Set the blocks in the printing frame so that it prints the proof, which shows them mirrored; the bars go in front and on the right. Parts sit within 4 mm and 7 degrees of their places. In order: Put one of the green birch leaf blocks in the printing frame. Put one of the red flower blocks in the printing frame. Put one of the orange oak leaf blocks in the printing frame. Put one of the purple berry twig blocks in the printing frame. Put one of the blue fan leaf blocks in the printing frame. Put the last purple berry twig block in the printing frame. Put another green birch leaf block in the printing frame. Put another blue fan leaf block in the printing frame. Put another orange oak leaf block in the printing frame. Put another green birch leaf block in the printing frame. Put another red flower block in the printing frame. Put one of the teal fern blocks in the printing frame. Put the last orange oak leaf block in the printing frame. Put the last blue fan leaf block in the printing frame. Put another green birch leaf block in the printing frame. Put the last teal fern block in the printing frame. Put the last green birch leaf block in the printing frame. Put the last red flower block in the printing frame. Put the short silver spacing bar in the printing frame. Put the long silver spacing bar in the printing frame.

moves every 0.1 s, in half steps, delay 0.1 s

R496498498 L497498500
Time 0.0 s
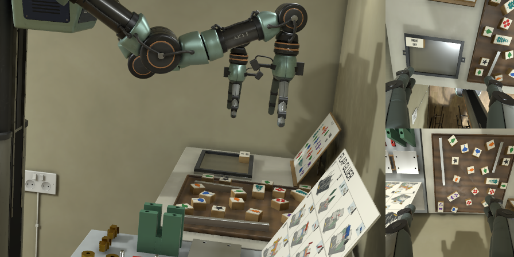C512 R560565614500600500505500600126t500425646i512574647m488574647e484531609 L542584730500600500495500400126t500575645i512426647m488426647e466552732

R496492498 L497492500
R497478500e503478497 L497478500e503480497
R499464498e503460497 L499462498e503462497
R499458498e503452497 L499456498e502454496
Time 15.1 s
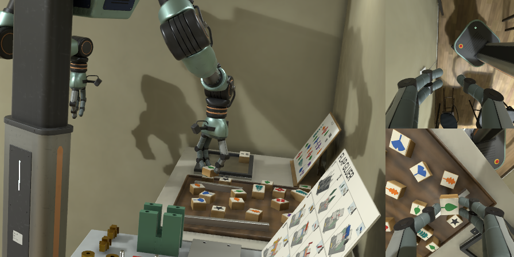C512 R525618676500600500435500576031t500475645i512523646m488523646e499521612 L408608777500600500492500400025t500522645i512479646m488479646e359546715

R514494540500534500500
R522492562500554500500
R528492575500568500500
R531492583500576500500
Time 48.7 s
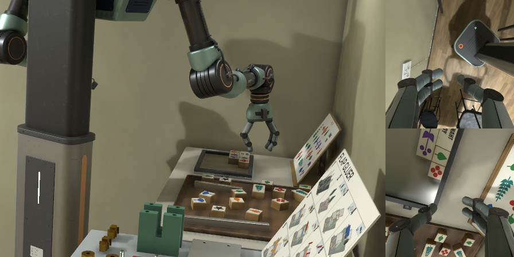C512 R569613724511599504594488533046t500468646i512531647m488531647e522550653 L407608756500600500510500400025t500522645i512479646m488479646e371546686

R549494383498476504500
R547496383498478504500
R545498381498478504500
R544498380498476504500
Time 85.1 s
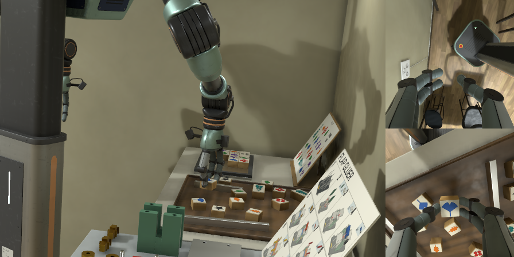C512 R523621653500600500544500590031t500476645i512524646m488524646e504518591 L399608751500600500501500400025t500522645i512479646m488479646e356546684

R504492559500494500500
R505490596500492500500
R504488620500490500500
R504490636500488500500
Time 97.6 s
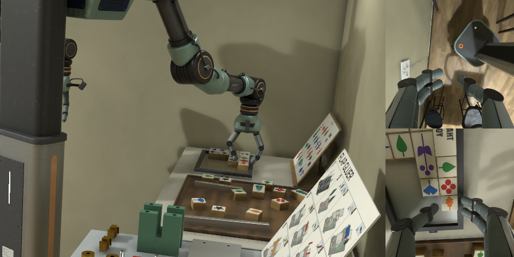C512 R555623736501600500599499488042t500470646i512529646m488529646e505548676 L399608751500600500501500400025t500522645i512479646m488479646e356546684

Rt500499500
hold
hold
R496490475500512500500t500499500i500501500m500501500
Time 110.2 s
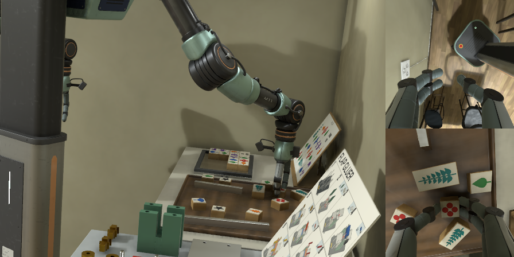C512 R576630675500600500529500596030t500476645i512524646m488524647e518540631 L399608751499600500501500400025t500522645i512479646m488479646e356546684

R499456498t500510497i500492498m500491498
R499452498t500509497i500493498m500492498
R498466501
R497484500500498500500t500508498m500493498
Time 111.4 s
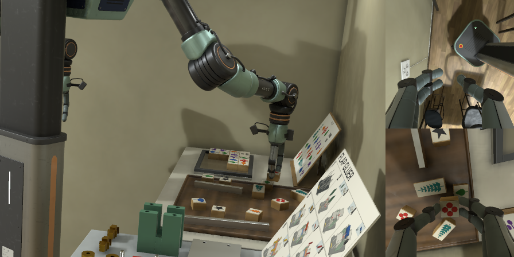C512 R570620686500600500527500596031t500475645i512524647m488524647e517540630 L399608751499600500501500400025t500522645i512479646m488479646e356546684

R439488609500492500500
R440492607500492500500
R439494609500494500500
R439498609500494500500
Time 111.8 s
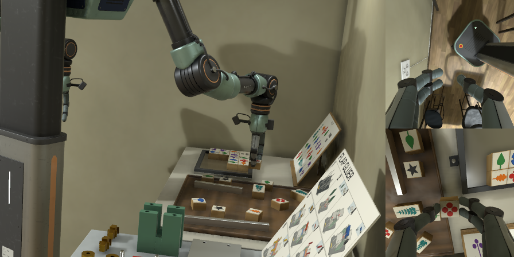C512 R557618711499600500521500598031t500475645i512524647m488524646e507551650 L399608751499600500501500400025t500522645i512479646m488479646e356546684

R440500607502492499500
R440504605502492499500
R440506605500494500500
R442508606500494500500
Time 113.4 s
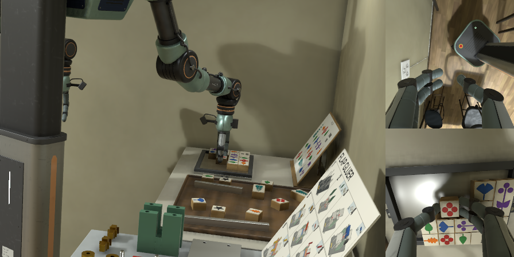C512 R537629750500600500512500599033t500474646i512525647m488524647e494548687 L399608751500600500501500400025t500522645i512479646m488479646e356546684

R497498497509500498500t500497500i500503500m500503500
R498494494519500498500t500496500i500504500m500504500
R496492495530500496500
R497492493537500495500
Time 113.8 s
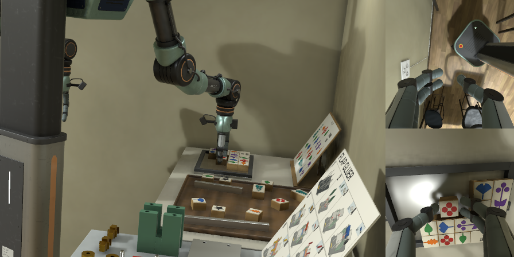C512 R537629750502599512512488598041t500471646i512528647m488528647e492552679 L399608751500600500501500400025t500522645i512479646m488479646e356546684

R496492495536500497500
R503494510523500497500
R509496527
R510498535
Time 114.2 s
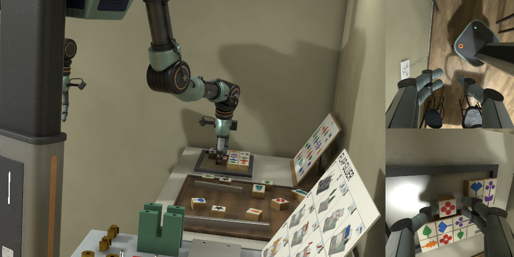C512 R537628752504596529512471595042t500470646i512529647m488529647e490554672 L399608751500600500501500400025t500522645i512479646m488479646e356546684

R510498531
R506498521
R502496509
R499492498
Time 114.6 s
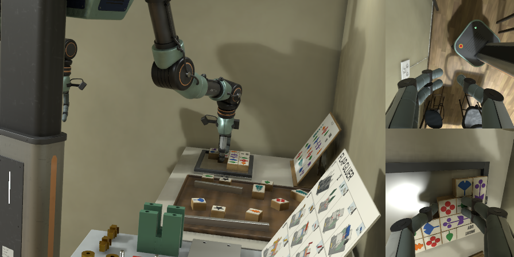C512 R539628757504596529512471595043t500469646i512529647m488529647e492552677 L399608751500600500501500400025t500522645i512479646m488479646e356546684

R498482494498500501500
R499464493486500501500
R499452496474500503500
R498460501478500502500
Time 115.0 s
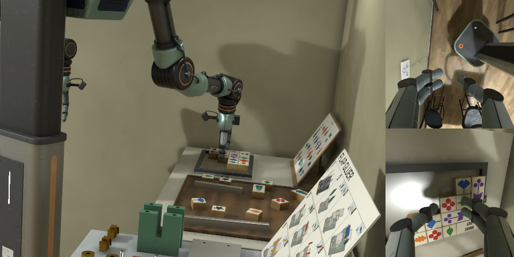C512 R539623756503597523512477597043t500469646i512529647m488529647e492552677 L399608751500600500501500400025t500522645i512479646m488479646e356546684

R499484498
hold
hold
hold
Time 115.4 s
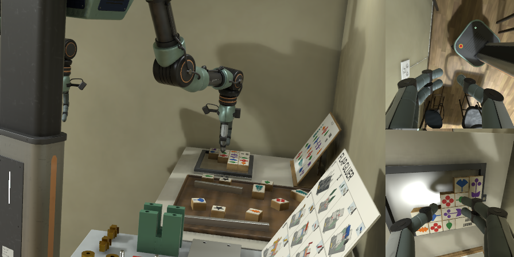C512 R539620755502599516512484598043t500469646i512529647m488529647e493550681 L399608751500600500501500400025t500522645i512479646m488479646e356546684

hold
R500500500
hold
hold
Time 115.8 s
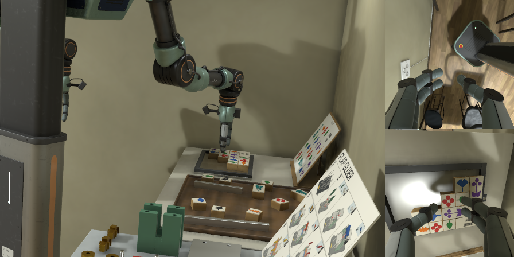C512 R539620756502599516512484598043t500469646i512529647m488529647e493550681 L399608751500600500501500400025t500522645i512479646m488479646e356546684

hold
R511494478500514500500t500496500i500504500m500504500
R524488457498532501500t500488500i500512500m500512500
R540484432497554503500t500481500i500519500m500519500
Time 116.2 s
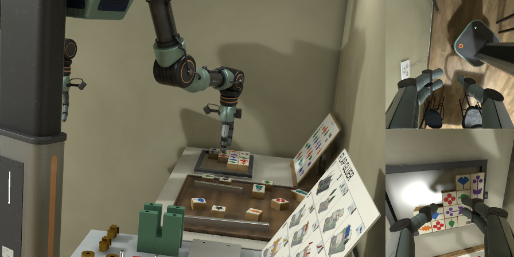C512 R541619752504599515522484596051t500465646i512533647m488533647e494551678 L399608751500600500501500400025t500522645i512479646m488479646e356546684

R552480414496570501500i500516500m500516500
R560480405494576502500
R561482404495578504500
R558488407497578505500
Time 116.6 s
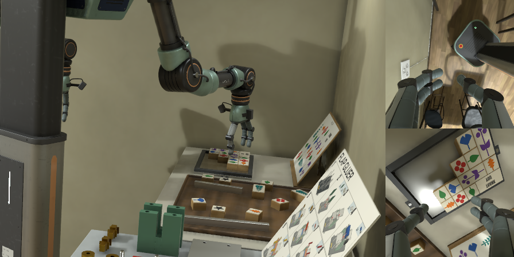C512 R553616734508599509566488574081t500450646i512548647m488548647e500552666 L399608751500600500501500400025t500522645i512479646m488479646e356546684

R560490405497578503500
R560490405498578504500
R559494404498578504500
R559498404499578506500
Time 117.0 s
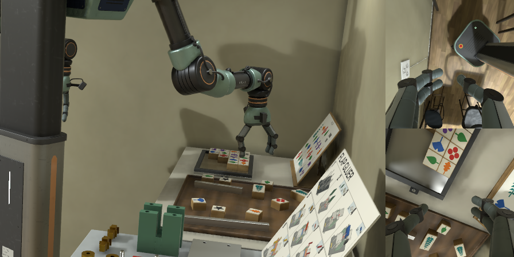C512 R565614714508600503596491528082t500450646i512549647m488549647e509549652 L399608751500600500501500400025t500522645i512479646m488479646e356546684

R559500404499578506500
R560502405499578506500
R560504405499580506500
R560508405501578504500
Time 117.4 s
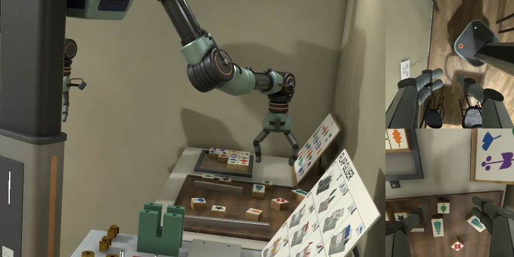C512 R578615695504600499596496473082t500450646i512549647m488549647e519542641 L399608751500600500501500400025t500522645i512479646m488479646e356546684

R558510407503576503500
R555512409503574503500
R552514414503570503500
R540510435503554503500
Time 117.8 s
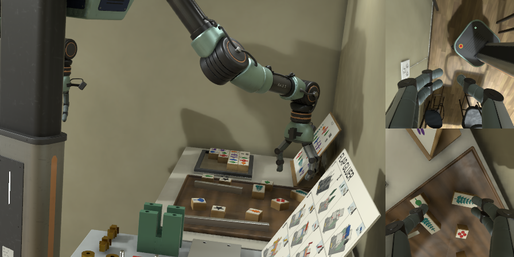C512 R590618676500600499569499428082t500450646i512549647m488549647e526535636 L399608751500600500501500400025t500522645i512479646m488479646e356546684

R523506461503532500500
R509500482502514499500
R499498496499504498500
hold
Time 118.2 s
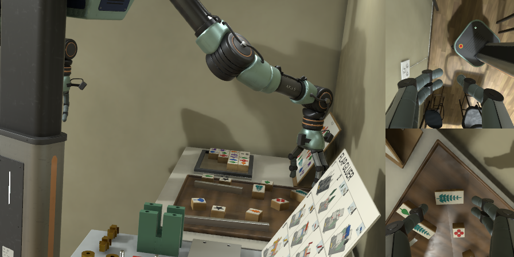C512 R594619671500600500557500418082t500450646i512549647m488549647e528534635 L399608751500600500501500400025t500522645i512479646m488479646e356546684

hold
hold
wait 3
R496496501
hold
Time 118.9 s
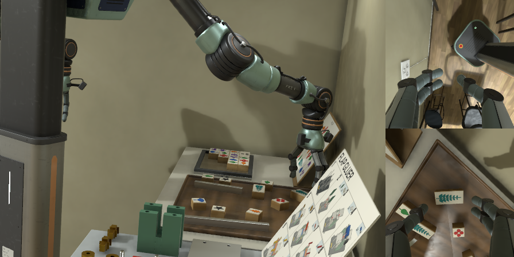C512 R593619671500600500558500418082t500450646i512549647m488549647e528534635 L399608751499600500501500400025t500522645i512479646m488479646e356546684

hold
hold
R498524501
R498548501
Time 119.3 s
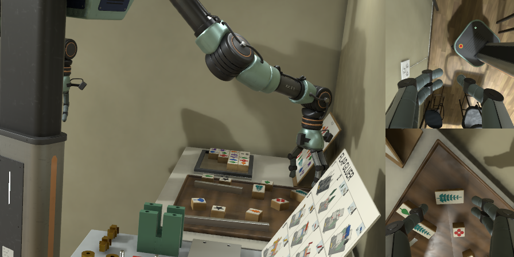C512 R593621671500600500558500418082t500450646i512549647m488549647e527534636 L399608751500600500501500400025t500522645i512479646m488479646e356546684

R496552501
R498540501t500506500i500496500m500496500
R499522498i500495500
R497510500m500496500
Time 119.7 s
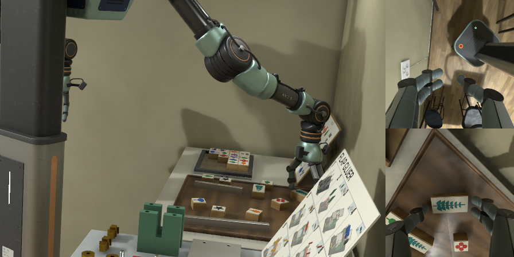C512 R593630671500600500558500418075t500454646i512546647m488546647e527536644 L399608751499600500501500400025t500522645i512479646m488479646e356546684

Ri500495500m500495500
Ri500496500m500495500
Rt500501500
R499494498t500504500i500497500
R499482498t500514498i500491499m500491499
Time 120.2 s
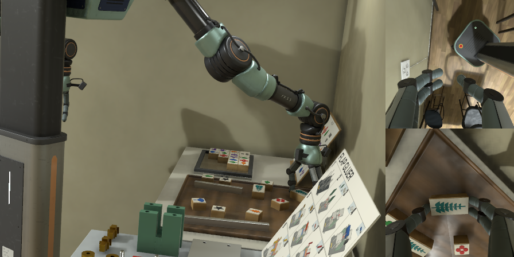C512 R593631671500600500558500418070t500455646i512542647m488542647e527536644 L399608751499600500501500400025t500522645i512479646m488479646e356546684

R497468500t500522496i500484498m500484498
R497454500t500519497i500485498m500485498
R497452500t500516498i500486499m500487499
R499464498t500511499i500490499m500490499
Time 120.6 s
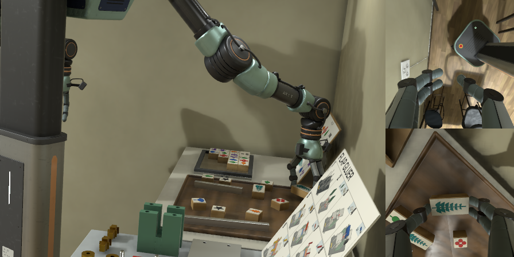C512 R593624671500600500558500418066t500458645i512541647m488541647e527535638 L399608751499600500501500400025t500522645i512479646m488479646e356546684

Rt500508499i500492499m500492499
Rt500506500i500494500m500494500
Rt500505500i500495500m500495500
R495496504m500496500
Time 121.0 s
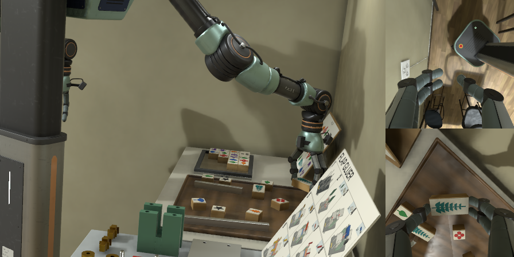C512 R593621671500600500558500418067t500457645i512541647m488541647e527534637 L399608751499600500501500400025t500522645i512479646m488479646e356546684

R481494518500492500500t500507500m500495500
R463490537500482500500t500508499i500494499m500494499
R442486565500472500500
R429484583500464500500t500508499
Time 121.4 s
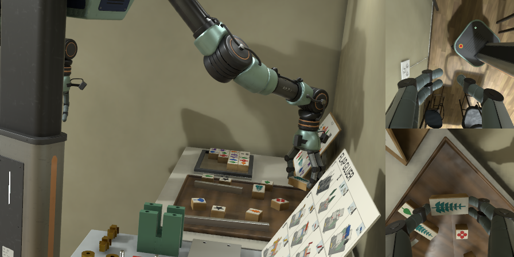C512 R590621675500600500562500422067t500457646i512541647m488541647e526536636 L399608751499600500501500400025t500522645i512479646m488479646e356546684

R419486594500458500500i500494500m500494500
R419490594500458500500t500507500m500495500
R422496591501460502500i500495500
R422498591501460502500
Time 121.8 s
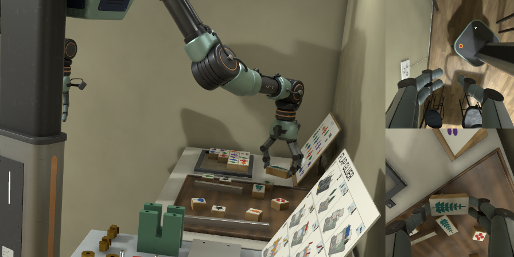C512 R573618695500600500583500444067t500457645i512541647m488541647e516545642 L399608751499600500501500400025t500522645i512479646m488479646e356546684

R420500592500460500500
R422504591500460500500
R422508591500460500500
R429510583500464500500
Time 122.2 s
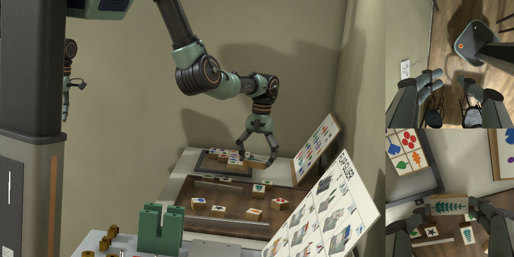C512 R558619714500600500596500470068t500457646i512541647m488541647e505551656 L399608751499600500501500400025t500522645i512479646m488479646e356546684

R443508564500472500500
R466508538500482500500
R485518517
R498528504
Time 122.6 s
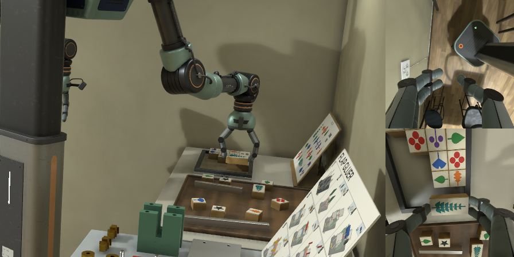C512 R548622726500600499599500488068t500457646i512541647m488541647e499553664 L399608751500600500501500400025t500522645i512479646m488479646e356546684

R503532500t500508499i500494499m500494499
R507528502
R505518503m500494500
R504510505i500494500
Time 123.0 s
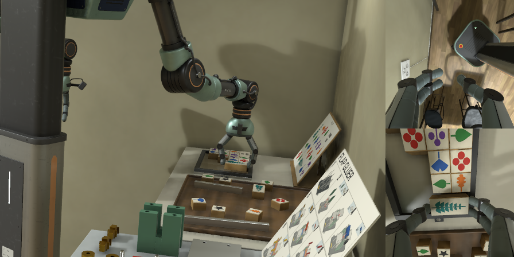C512 R549628726500600499599500488067t500457645i512541646m488541646e500552667 L399608751500600500501500400025t500522645i512479646m488479646e356546684

R504504505t500507500m500495500
R504500502t500505500i500496500m500496500
Rt500502500i500498500m500499500
R500498500t500499500i500501500m500501500
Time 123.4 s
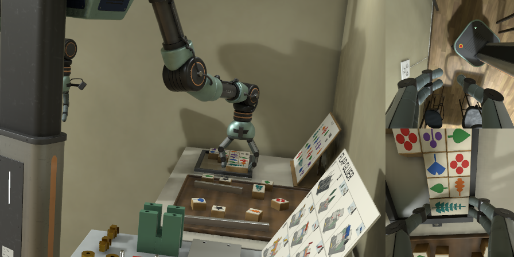C512 R550629727500600500599500488068t500457646i512541647m488542647e501552668 L399608751500600500501500400025t500522645i512479646m488479646e356546684

R499498498t500498500i500502500m500502500
R496496498t500497500i500504500m500503500
R497486497t500496500i500505500m500505500
R499474498
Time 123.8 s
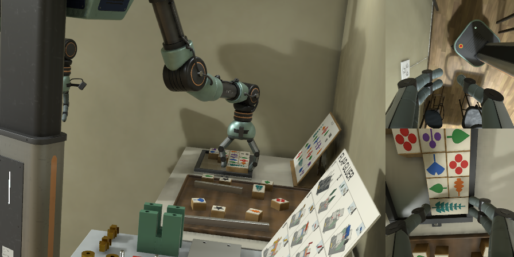C512 R549629727500600500599500488073t500454646i512544647m488544647e500552668 L399608751500600500501500400025t500522645i512479646m488479646e356546684

R499448498
R497430500
R499446498
R497478497
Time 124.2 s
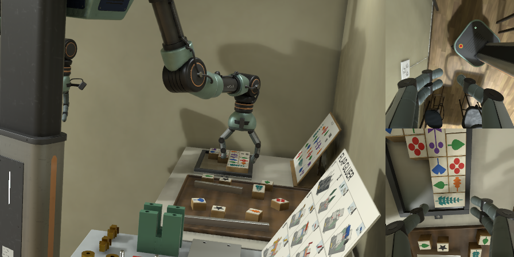C512 R550618727500600500599500488079t500451646i512547647m488547647e501552665 L399608751500600500501500400025t500522645i512479646m488479646e356546684

hold
hold
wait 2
R499498498
hold
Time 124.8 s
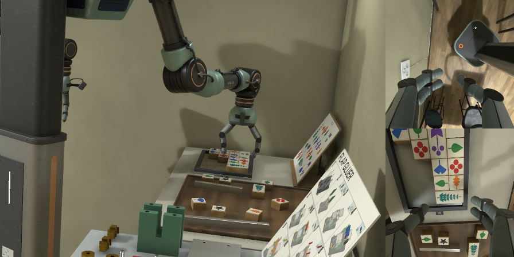C512 R549618727500600500599500488079t500451646i512547647m488547647e501552665 L399608751500600500501500400025t500522645i512479646m488479646e356546684

hold
B501504495
B506513482
B512526464
B519538447
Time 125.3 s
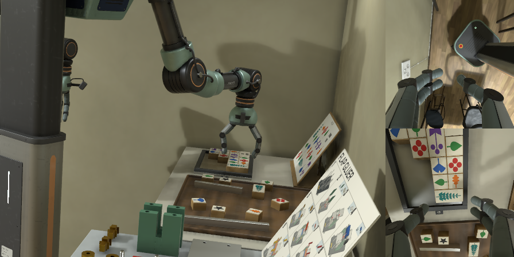C512 R550618725500600500599500485079t500451646i512547647m488547647e498552665 L400608753499600500498500400025t500522645i512479646m488479646e354546691

B522545437
B524546436
B521541443
R505500496 B515530458
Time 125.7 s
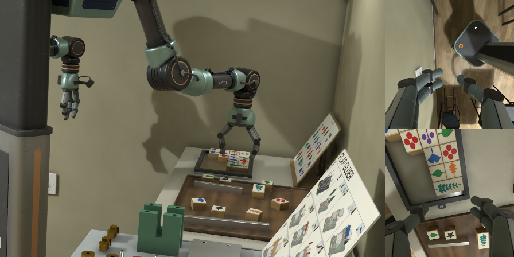C512 R547617720500600499595500468079t500451646i512547647m488547647e486552669 L404609774500600500481500402025t500522645i512479646m488479646e349546720

B507516476
hold
hold
hold
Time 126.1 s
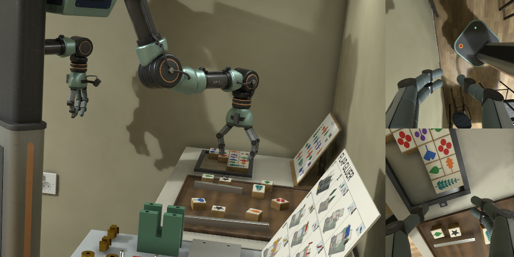C512 R547618718500600500593500462079t500451646i512547647m488547647e483552669 L407608780499600500475500403025t500522645i512479646m488479646e349546726

hold
hold
hold
hold
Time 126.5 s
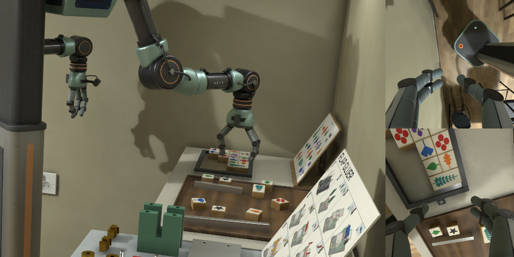C512 R547617717500600500593500462079t500451646i512547647m488547647e484552670 L407608779500600500475500403025t500522645i512479646m488479646e349546726

hold
hold
hold
R500492474500488500500t500506500i500495500m500495500
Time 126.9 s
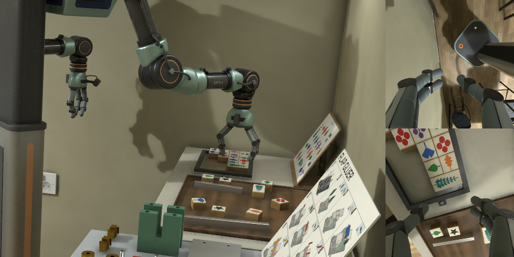C512 R547617717500600500593500462079t500451646i512547647m488547647e483552670 L407608779500600500475500403025t500522645i512479646m488479646e349546726

R502486445500472500500t500513500i500488500m500488500
R505482404500456500500i500488500m500488500
R504480378500444500500t500511500i500489500m500488500
R506482364500438500500t500506499i500495499m500495499
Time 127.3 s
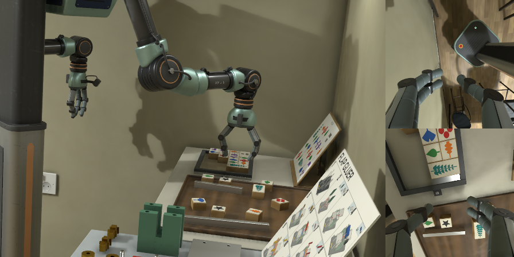C512 R548615704500600499599500484057t500463646i512537647m488537647e484551653 L407608780500600500475500403025t500522645i512479646m488479646e349546726

R506486364500436500500t500502500i500497500m500497500
R507492368501436502500t500506499i500495500m500495500
R507496368500436500500t500514497i500490498m500489498
R507500368500438500500t500503500i500498500m500498500
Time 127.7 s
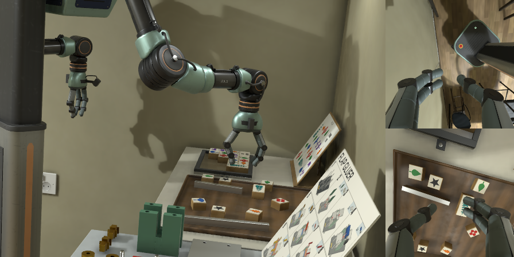C512 R549613676500600500596500530044t500470645i512531646m488531646e487538625 L407608779500600500475500403025t500522645i512479646m488479646e349546726

R506504367498438501500t500495501i500502501m500503501
R506510367498436501500m500505501
R507514368500436500500
R507518371500438500500
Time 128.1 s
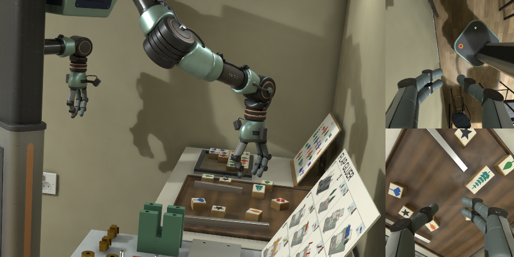C512 R551615648500600499573501568045t500469645i512530647m488530647e491520609 L407608779500600500475500403025t500522645i512479646m488479646e349546726

R506520380500442500500
R502516411500456500500
R500510443500472500500
R500502477500488500500
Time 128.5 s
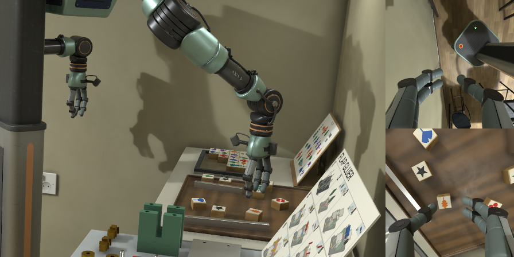C512 R552619626500600500545500589046t500468645i512531647m488531647e492513605 L407608779500600500475500403025t500522645i512479646m488479646e349546726

hold
hold
hold
hold
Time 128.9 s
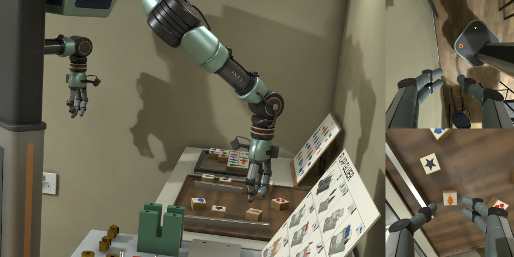C512 R553619625500600500542500591046t500468645i512531647m488531647e492513605 L407608779500600500475500403025t500522645i512479646m488479646e349546726

hold
hold
R497498503
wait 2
R498498501
R498502501
R500524500
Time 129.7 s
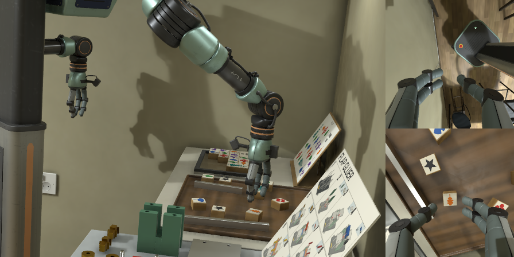C512 R552619625500600500542500591046t500468645i512531647m488531647e491514605 L407608779500600500475500403025t500522645i512479646m488479646e349546726

R500546500500498500500
R497552503
R497540503t500504500i500495500m500496500
R498524501499500498500t500505500m500495500
